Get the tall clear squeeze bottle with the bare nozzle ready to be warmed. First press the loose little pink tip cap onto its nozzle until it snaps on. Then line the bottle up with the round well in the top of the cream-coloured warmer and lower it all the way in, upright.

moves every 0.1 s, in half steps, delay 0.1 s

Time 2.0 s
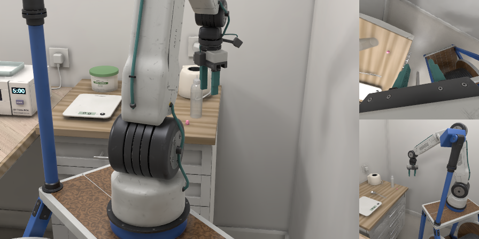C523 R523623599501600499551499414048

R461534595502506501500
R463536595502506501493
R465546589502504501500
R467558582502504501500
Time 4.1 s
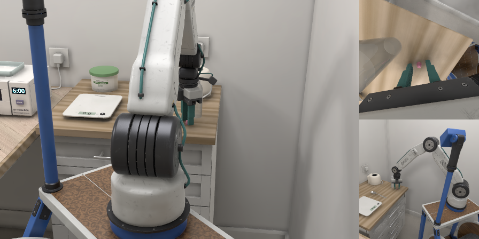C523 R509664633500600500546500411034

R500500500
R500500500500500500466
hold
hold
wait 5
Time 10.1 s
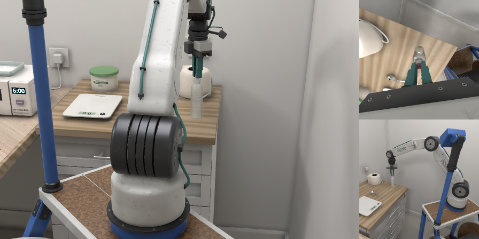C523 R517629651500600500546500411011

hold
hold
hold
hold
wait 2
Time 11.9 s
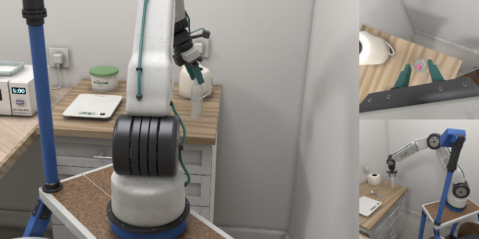C523 R517632651539590520546500411043

R500502500
R500500500501500496500
hold
R500500500500500500479
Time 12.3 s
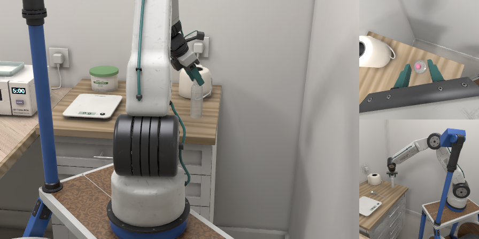C523 R518633651547585524546500411043

hold
hold
hold
hold
hold
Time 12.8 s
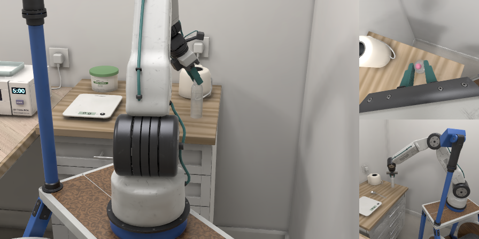C523 R518633651547585524546500411025

R500496500
R501482498500500500497
R500462500
R501436504
R500414513
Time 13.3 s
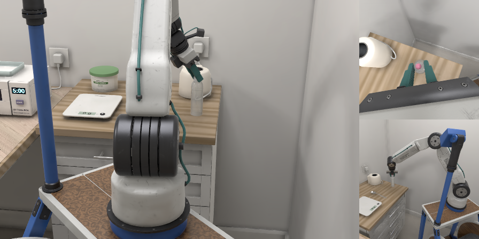C523 R518629651547585524546500411025

R499408529
R500414546500496500500
R501436557501484498500
R499456561501472498500
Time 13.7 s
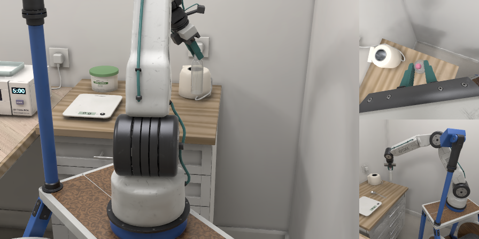C523 R518610657546585524547500412025

R499470569500466500500
R498478577500464500500
R499490586502466501500
R498496592502466501500
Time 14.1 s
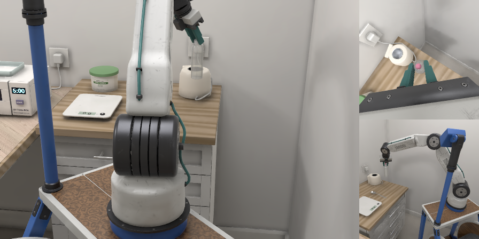C523 R517602672540585535567500425025

R498498596500464500500
R496498596501466498500
R498502592503468499500
R499502582502470501500
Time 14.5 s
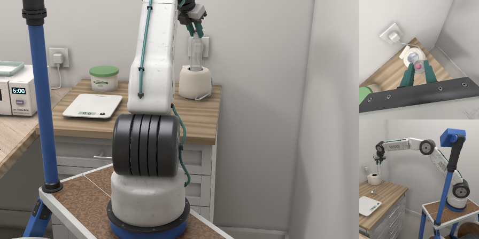C523 R517602696528585545585500448025

R502502559500478500500
R498502537500486500500
R497500516
R501500504
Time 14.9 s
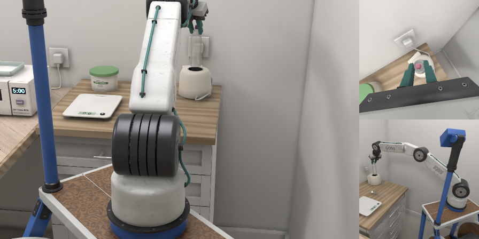C523 R517603708521585548592500461025

R500498500503500499500
R500500500
hold
hold
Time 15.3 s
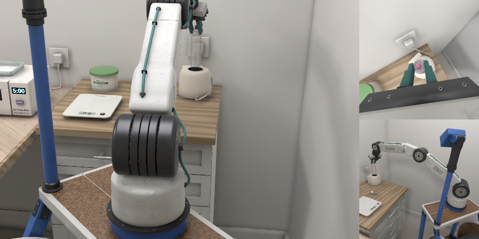C523 R517603708521585549592500461025

R501512498
R501528498
R500544500
R498554499
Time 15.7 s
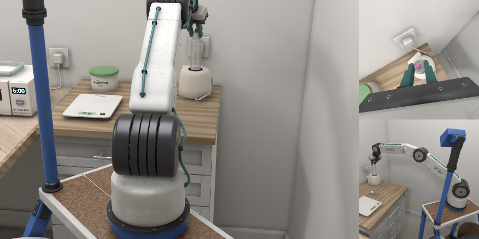C523 R517607708521585549592500461025

R498560499
R501558498
R501546498
R501532498
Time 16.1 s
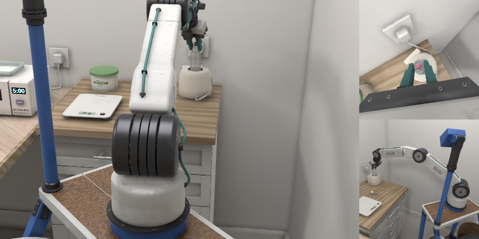C523 R517620708521585549592500461025

R500522500
R500518500
hold
hold
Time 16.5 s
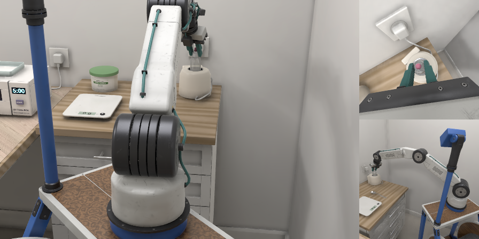C523 R517624708521584549592500461025

R498502499
R500500500499500502531
R500498500
hold
hold
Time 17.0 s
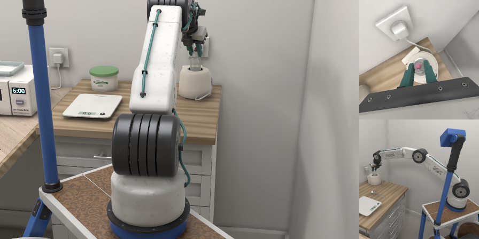C523 R516624708520585549592500461030

hold
hold
R499496497
R497480491
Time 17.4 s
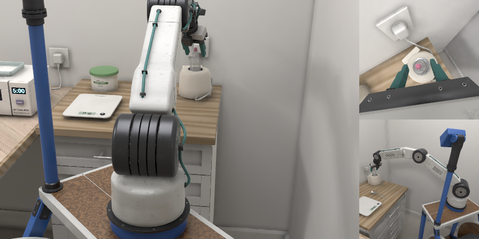C523 R516624708520585549592500461056

R492460480
R486436470
R484422463
R488430467
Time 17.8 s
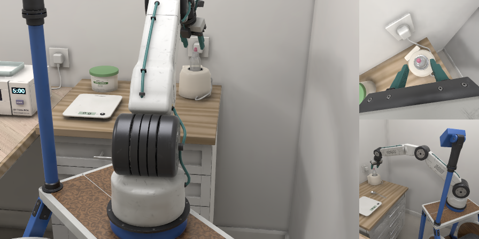C523 R514613703520585549592501461056

R491452476498500499500
R495476490
R497492497
hold
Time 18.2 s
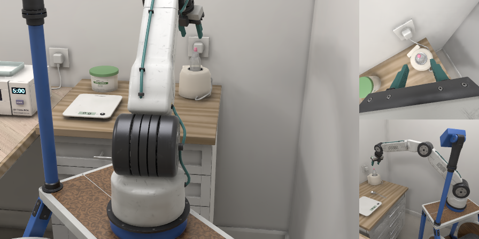C523 R513604699521585549592500461056

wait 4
R500502500
hold
hold
hold
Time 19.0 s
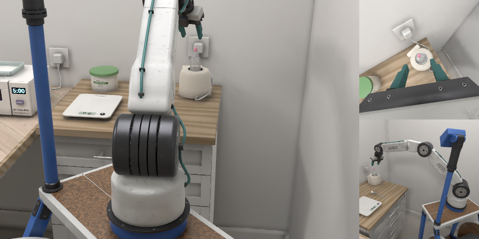C523 R513605699521585549592500461056

hold
hold
hold
hold
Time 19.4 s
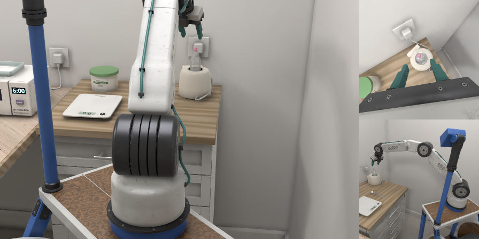C523 R512605699521585549592500461056

hold
hold
hold
hold
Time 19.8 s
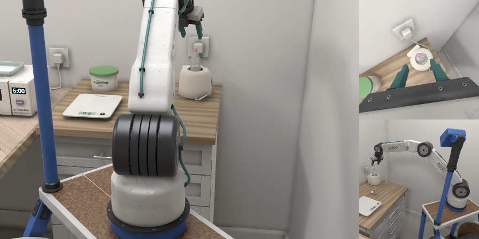C523 R512605699521585549592500461056

done
